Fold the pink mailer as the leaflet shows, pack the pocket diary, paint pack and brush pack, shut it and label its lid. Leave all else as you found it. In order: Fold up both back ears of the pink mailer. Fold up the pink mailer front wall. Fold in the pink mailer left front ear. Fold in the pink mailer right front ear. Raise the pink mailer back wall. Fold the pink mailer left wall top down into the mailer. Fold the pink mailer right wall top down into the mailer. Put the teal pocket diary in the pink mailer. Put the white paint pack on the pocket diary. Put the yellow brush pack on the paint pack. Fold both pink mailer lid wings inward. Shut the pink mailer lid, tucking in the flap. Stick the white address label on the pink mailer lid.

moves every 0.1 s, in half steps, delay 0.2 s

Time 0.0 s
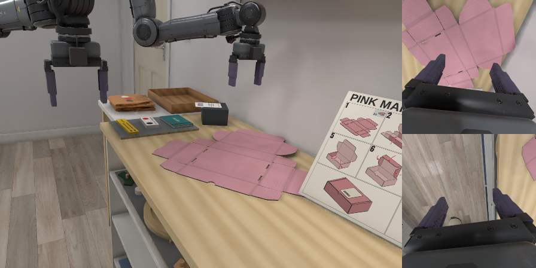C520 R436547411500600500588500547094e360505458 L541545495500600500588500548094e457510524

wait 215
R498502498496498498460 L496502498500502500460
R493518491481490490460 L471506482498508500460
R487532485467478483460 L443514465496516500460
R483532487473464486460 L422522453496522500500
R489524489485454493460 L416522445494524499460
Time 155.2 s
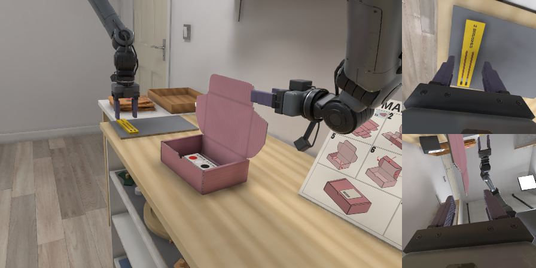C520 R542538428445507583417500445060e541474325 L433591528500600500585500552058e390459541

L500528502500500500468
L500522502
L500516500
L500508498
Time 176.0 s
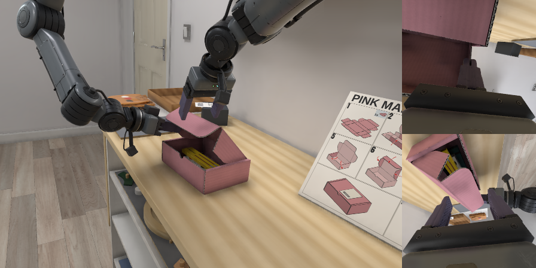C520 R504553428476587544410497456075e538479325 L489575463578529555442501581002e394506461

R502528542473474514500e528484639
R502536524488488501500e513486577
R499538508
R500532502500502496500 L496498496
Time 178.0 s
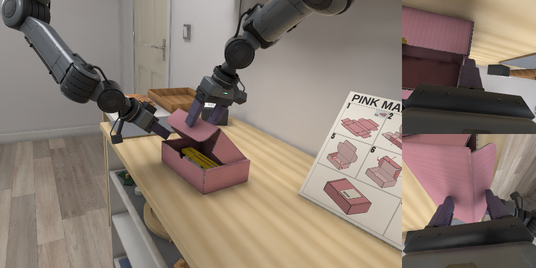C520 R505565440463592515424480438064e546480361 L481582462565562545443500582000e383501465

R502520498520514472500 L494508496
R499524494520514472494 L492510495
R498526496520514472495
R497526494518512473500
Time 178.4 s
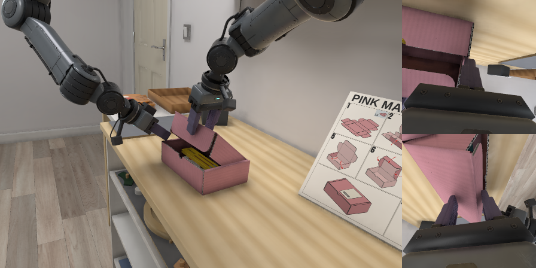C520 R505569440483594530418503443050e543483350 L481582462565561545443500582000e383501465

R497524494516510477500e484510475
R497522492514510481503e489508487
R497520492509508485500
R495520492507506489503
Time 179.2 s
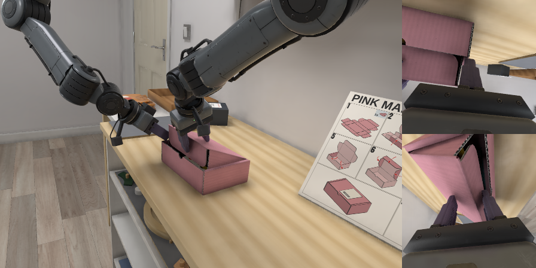C520 R503577438514586549417538458053e536488342 L481582462566560545443501582000e383501464

hold
hold
R494502496491494513504 L494508496
R490500497482488527500e516486505 L494506497
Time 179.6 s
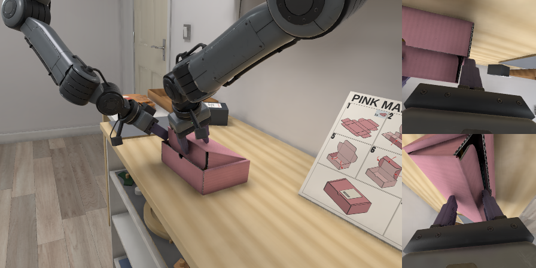C520 R503578438516585550418539459053e535489342 L481582462566560545443501582000e383501465

R490496499477488532500e522486522 L496506498
R490496499477488532500 L498504498
R490502497477486532500 L500500500
R496506496479486530500 L500496500
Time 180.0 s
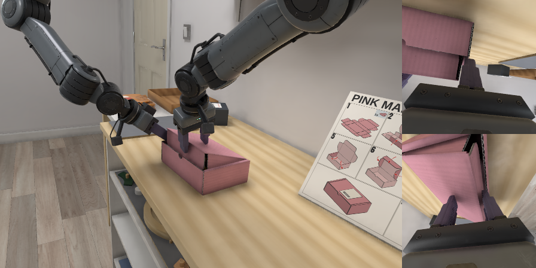C520 R502578437501591541416523451053e538487343 L481582462565561545443500582000e383501465

R496510496482490525500 L500492502
R496512496486492519500 L496482506500500502534
R496518498493496509500 L481472514
R496520500500500500500 L468468523502504500500
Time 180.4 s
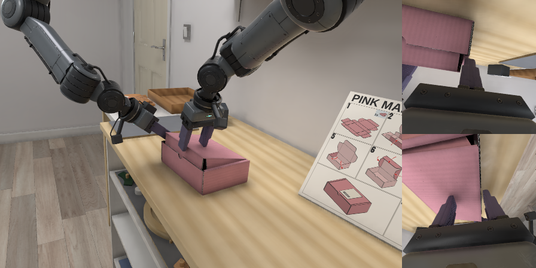C520 R501579436478594527418498442057e541486351 L481581462565561545443500582000e382501465

R498520500505502492500 L461468531512512501500e466478551
R498516502505504490500 L465470531524524500500
R498512502504504494500 L474480526536536501500
R498510500 L482488519542544502500
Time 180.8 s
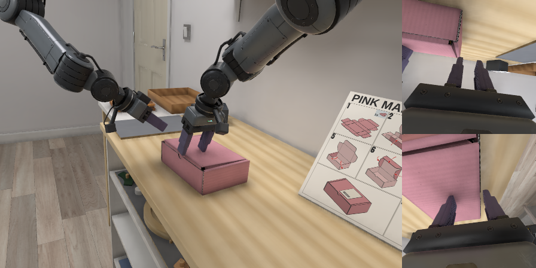C520 R500582436477594526419496441057e540487352 L475575467566561544447497584033e376497472

R498506500502500498500 L487488517546548502500
R498506500 L482488519546548502500
L480488518546548502500
L482488521546548502500
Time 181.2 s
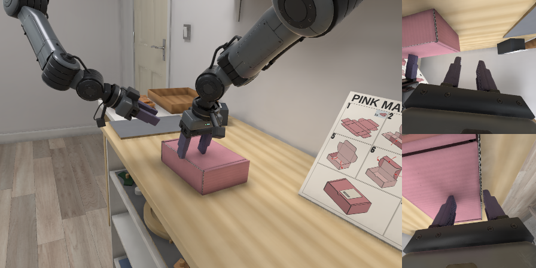C520 R500584436481594529418501443057e539488351 L470571472579549538475469592034e372493486

L482486521544546504500
L482486519544546504500
L482488521546548502500
L480488520544548502500
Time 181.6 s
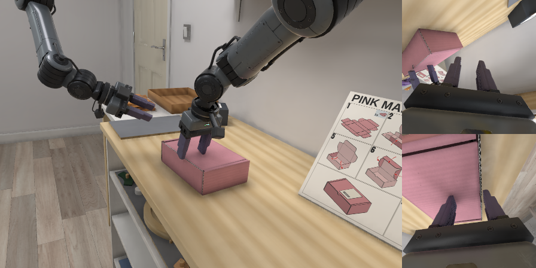C520 R500584436481594529418501443057e539488350 L466568476589540523508438578034e372487501

L484486525544548502500
L486486527546548502500
L487488529546548502500
L491488535540544501500
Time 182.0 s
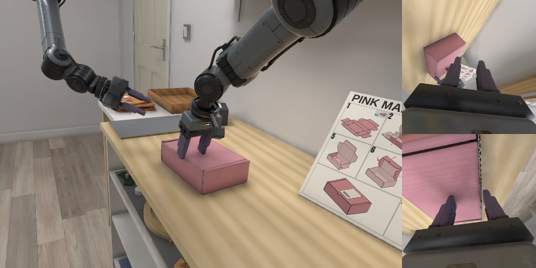C520 R500584436481594529418501443057e539488350 L462565481593537502532417545034e374478516

L500488550528532498500
L509488563518518496500
L516490570508508495500
L524492576503502494500
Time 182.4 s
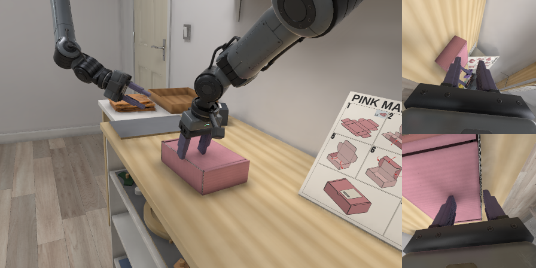C520 R500584436481594529418501443057e539488350 L461562489591539485541409507034e378468529

L529494585501500492500
L534492593499500492500
L536492597499500492500
L536490599501498492500
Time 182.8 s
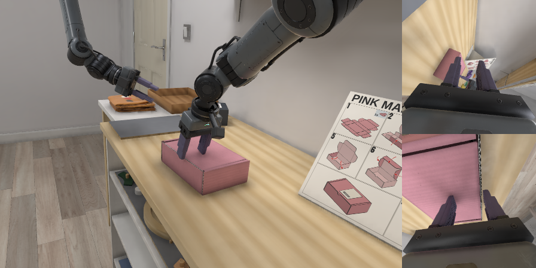C520 R500584436481594529418501443057e539488350 L466560506592536483536407501034e381464534

L534492597501498492500
L534492597501500490500
L534492597501500490500
L534490599501500492500
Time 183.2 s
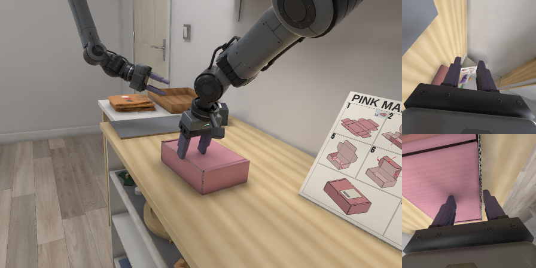C520 R500584436481594529418501443057e539488350 L474558528594530483530405502034e384464536

L534490599501500492500
L534492595501498492500
L531494585501498494500
L528494577501500494500
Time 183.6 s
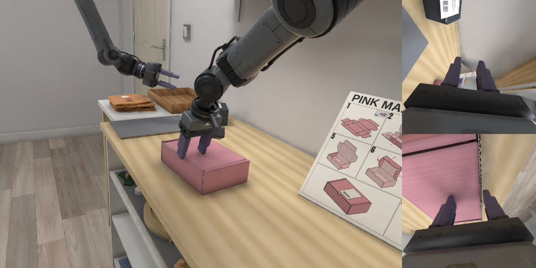C520 R500584436481594529418501443057e539488350 L481556550596523483523403501034e389469535

L523494564501500494500
L516496548500498496500
L508498525
hold
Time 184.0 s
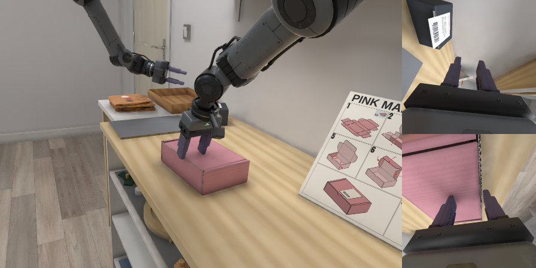C520 R500584436481594529418501443057e539488350 L488555567597518483518402501034e398477534

hold
hold
hold
R500500500
L500506500
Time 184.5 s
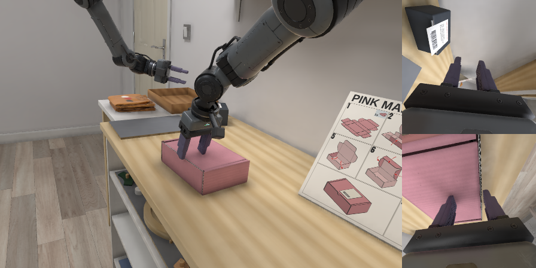C520 R500584436481594529418501443057e539488350 L489554570597517484518402501034e400478534

Re506508503 L500514500e506516501
Re510516501 L500522500e504524502
Re510522497 L500528500e500530502
Re510524497 L500532500e500534502
Re510526499 L500536500e500536500
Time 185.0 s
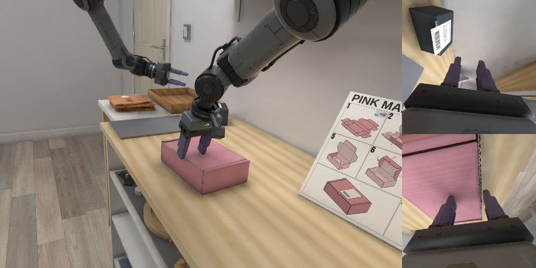C520 R500584436481594529418501443057e540490350 L489558570597517484518402501034e401481534

Re510528499 L500536502e498538500
R500500502500500502500e510526499 L500536500e498536500
Re508524501 L500532498e500532500
R500502502e506520501 L500526500e500526500
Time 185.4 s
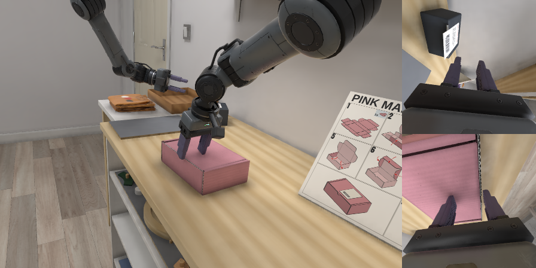C520 R500584436481594528418501443057e542495349 L489565570597517484518402501034e401489534

Re506514501 L500520502e500520500
L500512500e500512500
hold
hold
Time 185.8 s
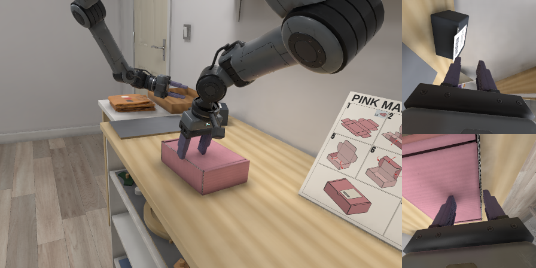C520 R500584436481594528418500443057e544499349 L489571570597517484518402501034e400495534

R502480502 L518526502
R506458504500498500473 L538550501502502500500
R519458508499484494500 L553548494
R523468514497466490500 L551536494
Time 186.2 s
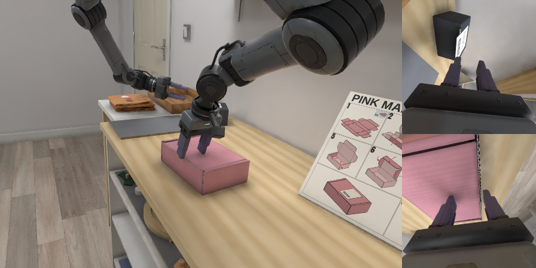C520 R500582436480594529418500443057e544499349 L490574571597518484518402501034e403498533

R521478518497452486500 L540524497500500500500
R521484516498444482500 L530512497500500500466
R525486514496440482500 L516504495
R527486516496440480500 L504498498
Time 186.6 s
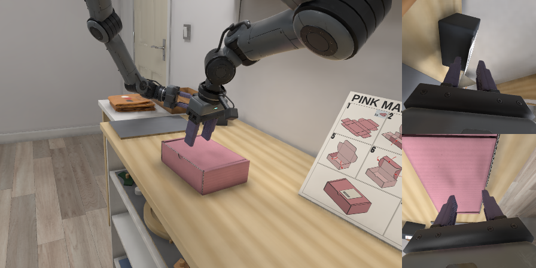C520 R504575439481596523433505426046e549495357 L500582570597517483517401500034e418507528

R527484518496440480500 L500496504
R529484518496440482500e520452566 L500494502
R533484519496440482500e522440568 L500494498
R533484519496440480500e518434566
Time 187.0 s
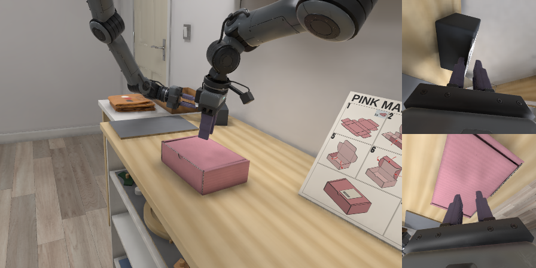C520 R510571442488598513474510404030e552489370 L502582569597517483517402500014e419506528

R529484517496440480500e513436561 L500498500
R531484517496440482500e506448551 L498498500
R531484517496440482500 L488488501
R527484516498444482500 L478476502
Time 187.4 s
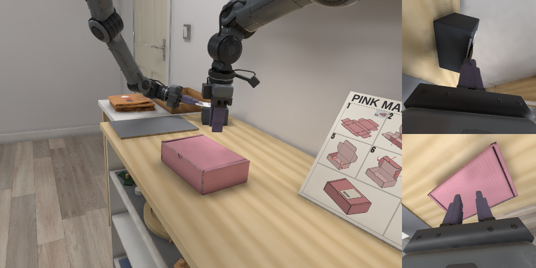C520 R517568446499600507522507403030e556475384 L502581569597517483517402500000e417506529

R513492511499466490500 L469468505
R504498504 L475460506
L482458502
R502500500500500498500 L484464501
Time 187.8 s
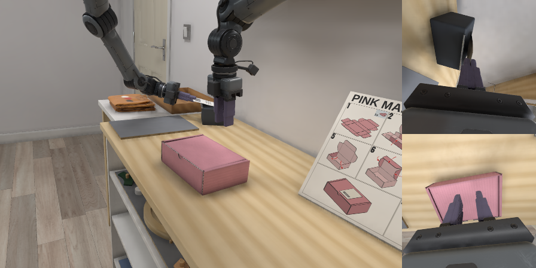C520 R522565449508600506557500418030e557468391 L498577570597517483518402500000e410501532

L490478501
L496492500
hold
hold
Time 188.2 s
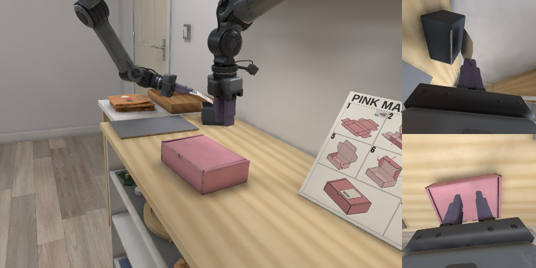C520 R522565449509599506557500418030e556468391 L495569570597517483518402500000e403494536

L487498469
L473496436
L463498413
L462494404
